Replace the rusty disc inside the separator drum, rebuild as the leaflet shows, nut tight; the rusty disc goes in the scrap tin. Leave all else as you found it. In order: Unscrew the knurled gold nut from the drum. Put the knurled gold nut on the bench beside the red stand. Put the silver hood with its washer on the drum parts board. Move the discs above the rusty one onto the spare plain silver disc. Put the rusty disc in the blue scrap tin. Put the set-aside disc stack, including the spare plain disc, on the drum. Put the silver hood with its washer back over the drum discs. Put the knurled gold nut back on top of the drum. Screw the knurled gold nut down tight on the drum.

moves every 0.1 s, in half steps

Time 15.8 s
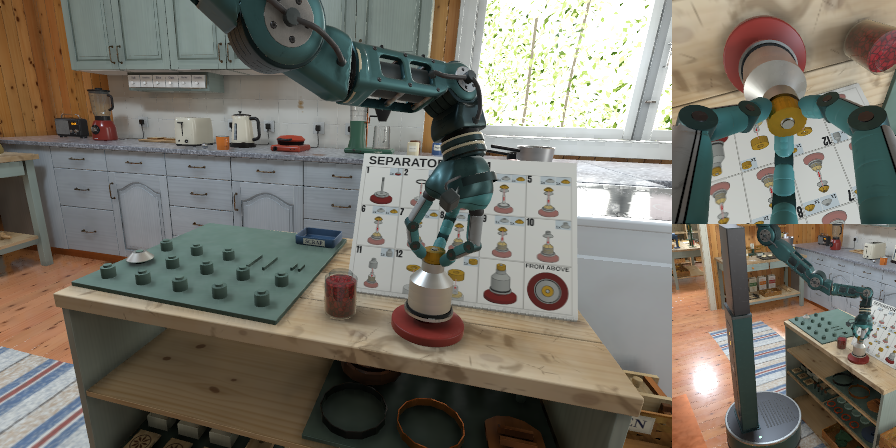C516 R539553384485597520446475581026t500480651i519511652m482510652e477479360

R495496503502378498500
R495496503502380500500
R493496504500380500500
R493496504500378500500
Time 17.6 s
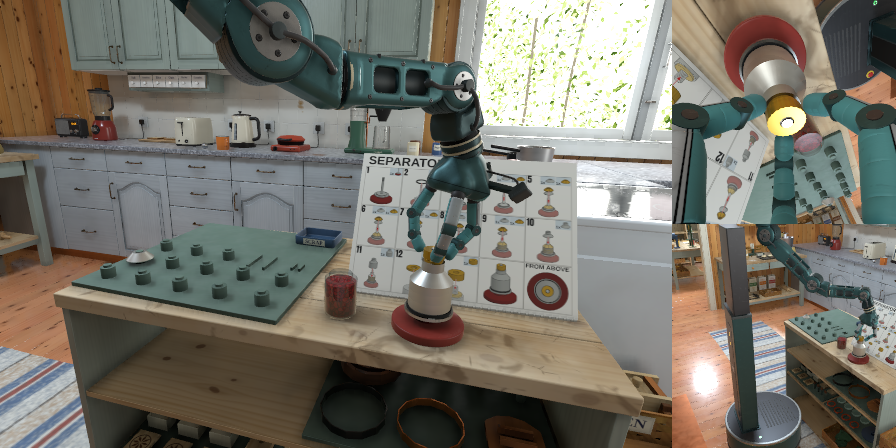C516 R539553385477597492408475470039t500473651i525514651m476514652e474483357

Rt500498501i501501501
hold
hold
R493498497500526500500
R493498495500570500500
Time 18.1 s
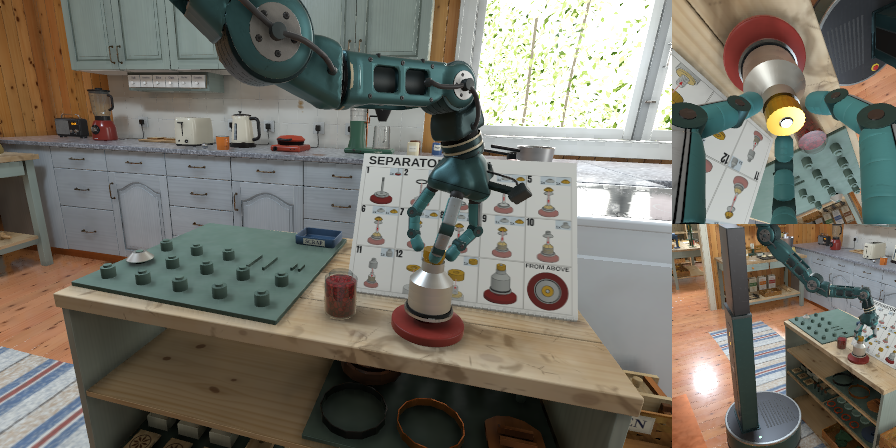C516 R539553385476597495405475482043t500471652i526515652m474515653e474483357

R493500495500606500500
R493500495500618500500
R493498497498622498500
R493498497498622498500
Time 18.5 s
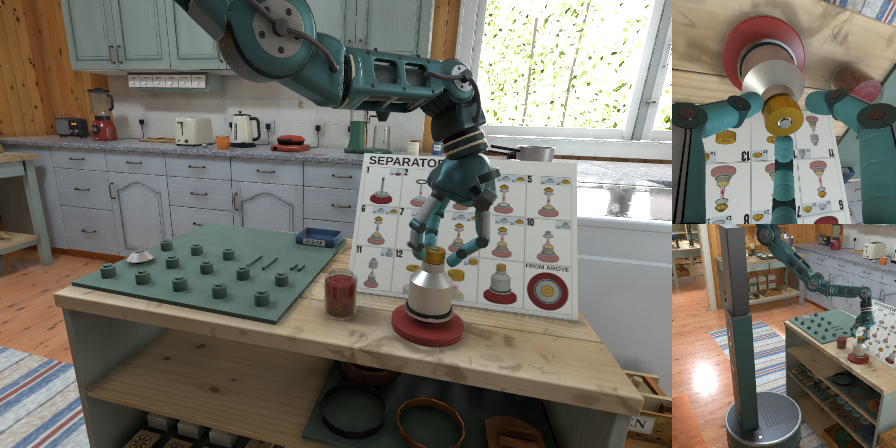C516 R539553384479597513417475550043t500471652i526515652m474515653e475482358

R491498498498620500500
R489498498500620500500
R489498496498620500500
R489498496498620500500
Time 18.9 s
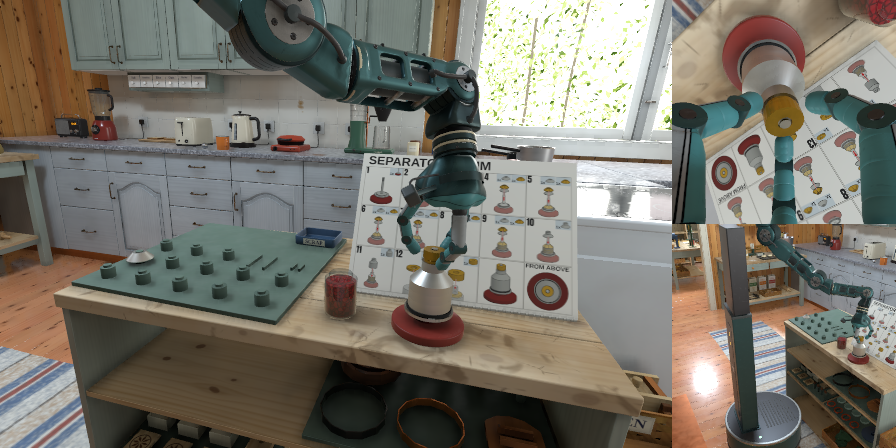C516 R539553384496597524484475596043t500471652i526515652m474515653e477479360

R489496498498620500500
R487496499498620500500
R485494499498620500500
R485494499500622500500
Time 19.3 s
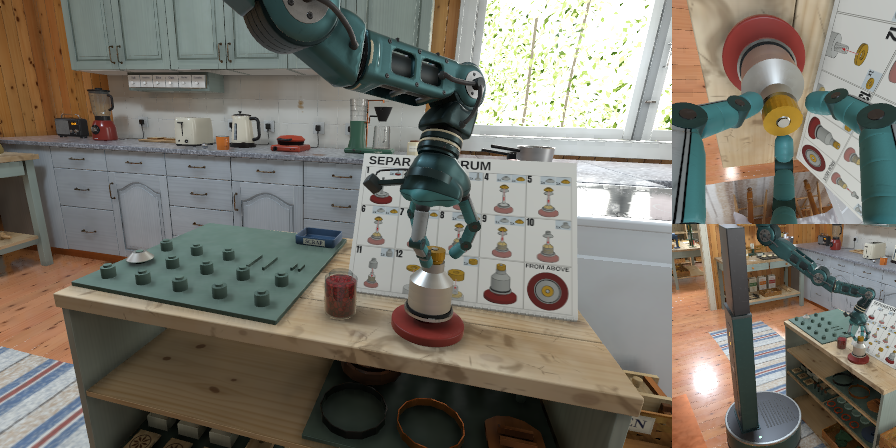C516 R539553385515597518562477575043t500471652i526515652m474515653e481474361

R485496499500622500500
R487496499500620500500
R489494498500620500500
R489496498500620498500
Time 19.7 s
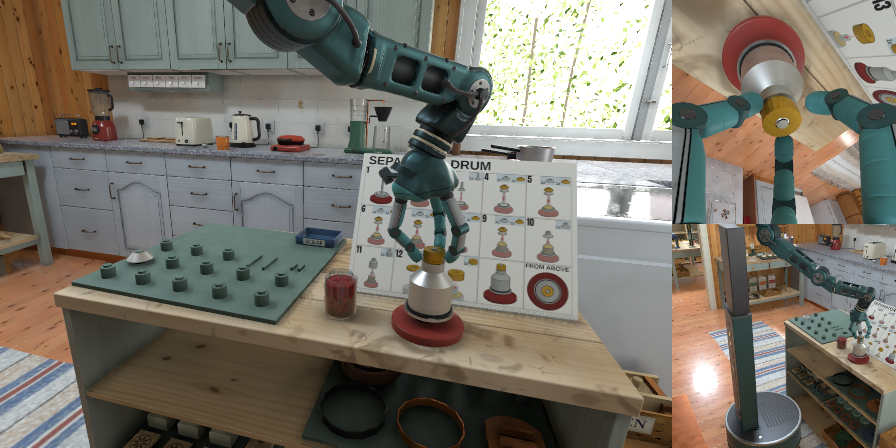C516 R539553385523597498597477492043t500471652i526515652m474515653e482473360

R490498500500620498500
R492498500500620500500
R494496499500620500500
R494498499500620500500
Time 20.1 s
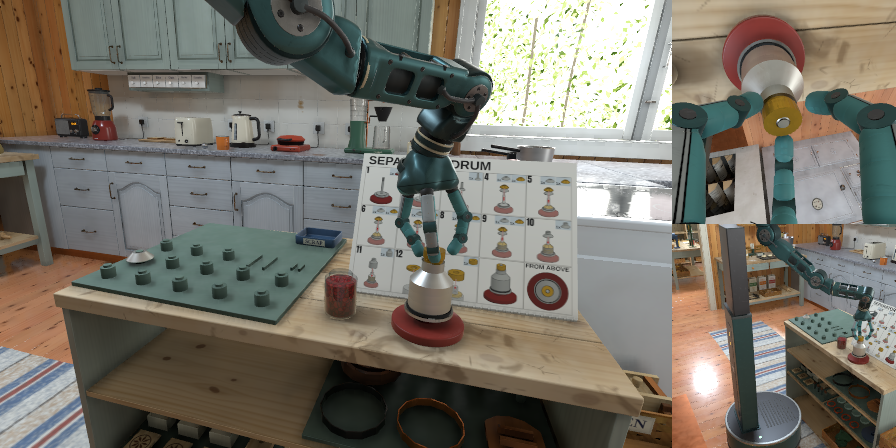C516 R539553385513597480557476421043t500471652i526515652m474515653e479477358

R496500499500622498500
R498498498500620498500
R496500499500620498500
R496500499500620498500
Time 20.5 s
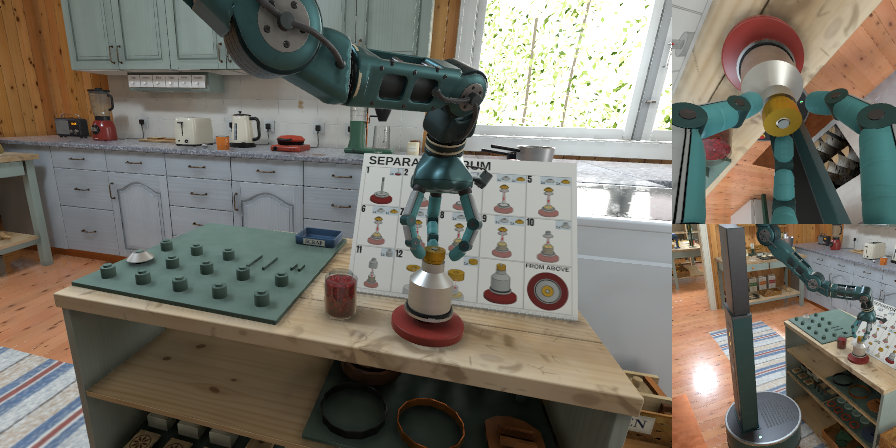C516 R539553385494597476477475406043t500471652i526515652m474515653e476481357

R496500499500620498500
R496498499500622498500
R496500501502594498500
R494500501502548498500
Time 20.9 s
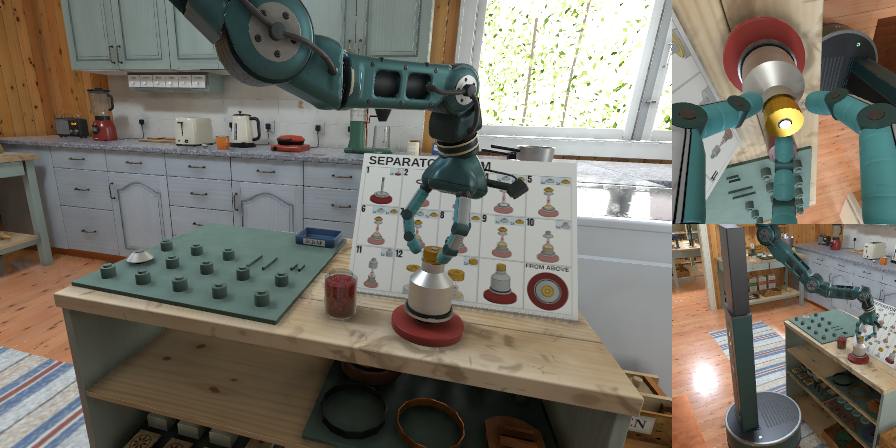C516 R539553385480597487420476445043t500471652i526515652m474515653e474483356

R494498501
hold
hold
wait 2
R492500500
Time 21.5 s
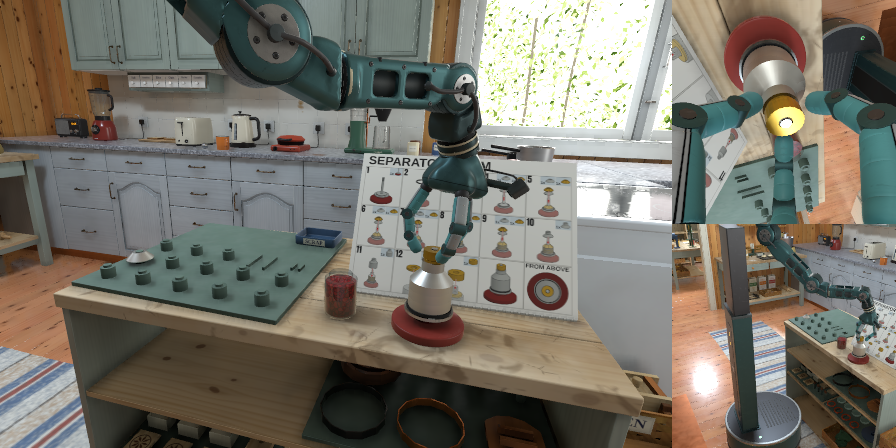C516 R539553385480597487419476447043t500471652i526515652m474515653e474484357

hold
hold
hold
Rt500504500i496498500m505497500
hold
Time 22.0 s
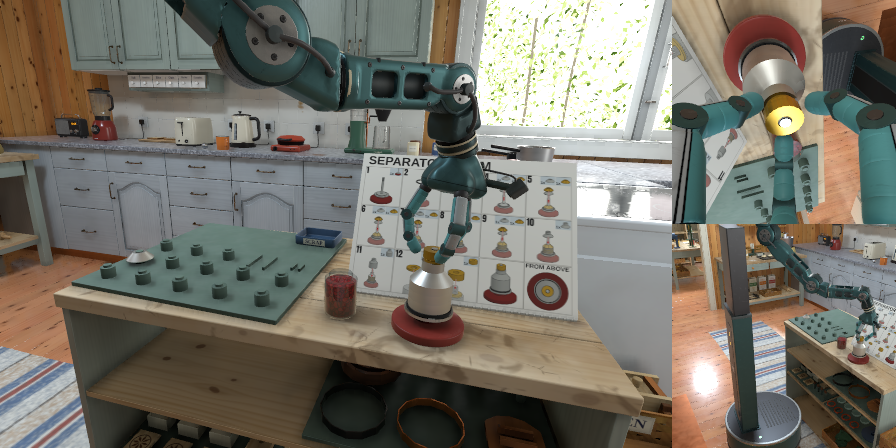C516 R539553385480597487419476447039t500472652i524514652m476514653e473484356

Rt500504500i496498500
R494500501t500504500i496498500m505497499
Rt500504500i496498500
Rt500504500i496498500m503498500
Rt500509496i487492494m513493494
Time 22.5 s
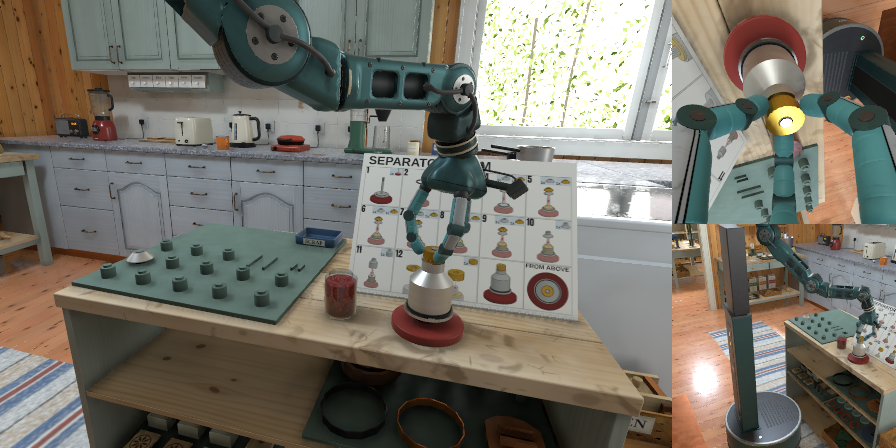C516 R539553385480597487419476447030t500477653i521512653m480511653e473484357

Rt500520490i474485484m526485484
Rt500527485i466481475m534481475
Rt500526485
Rt500526485m533481475
hold
Rt500526485
hold
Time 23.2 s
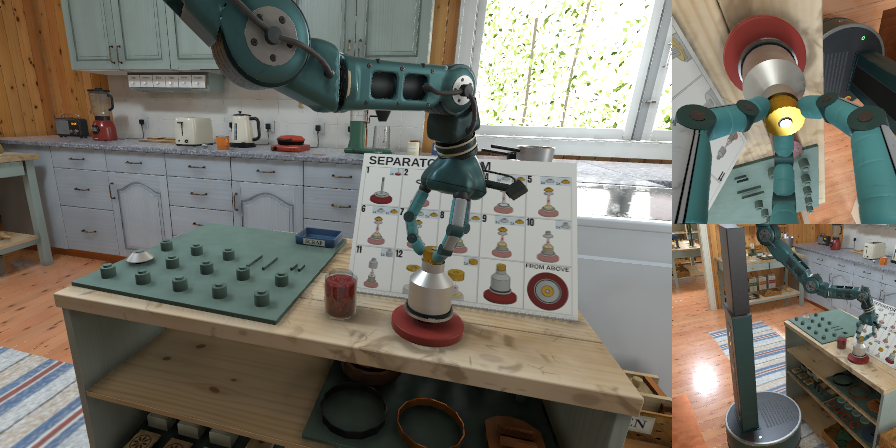C516 R539553385480597487419476447026t500478651i519511652m482510652e473484356

R494498501498474500500
R492498502498428502500
R492498502498394502500
R490498502500382500500
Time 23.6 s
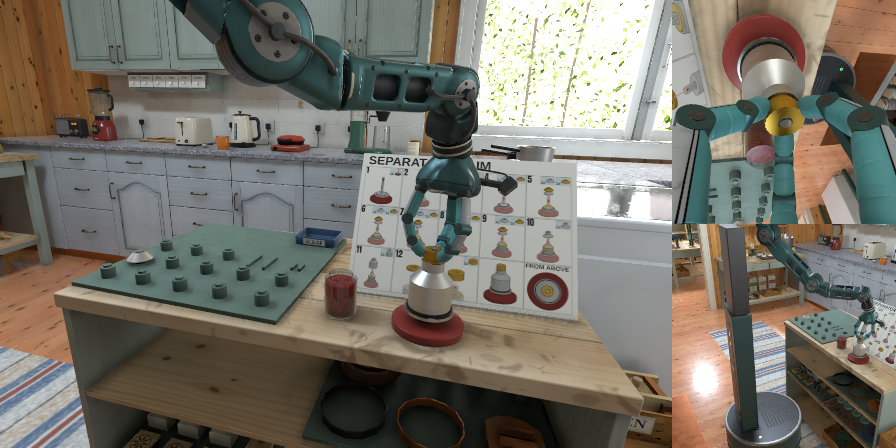C516 R539553385485597481440475424026t500478651i519511652m482510652e474483356

R490496500500378500500
R490496500500378502500
R490496500500378502500
R489496498500380500500
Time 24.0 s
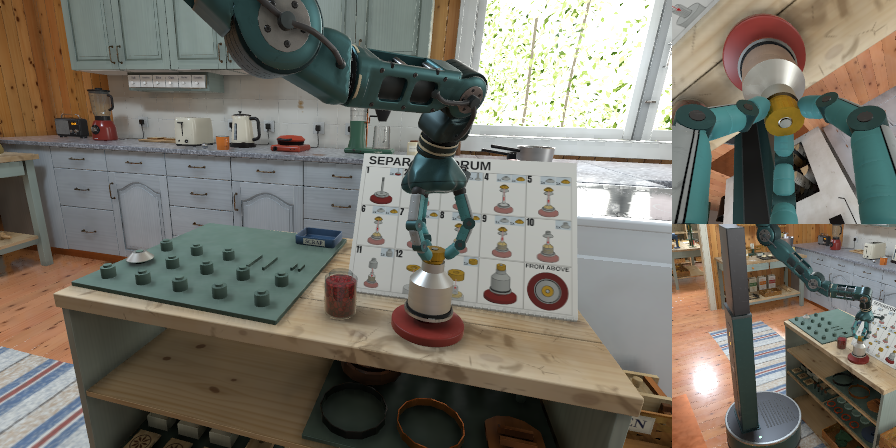C516 R538553385504597476518475405026t500478651i519511652m482510652e477481357

R489496498500380500500
R489496496500378500500
R489496496498378502500
R489496496498378500500
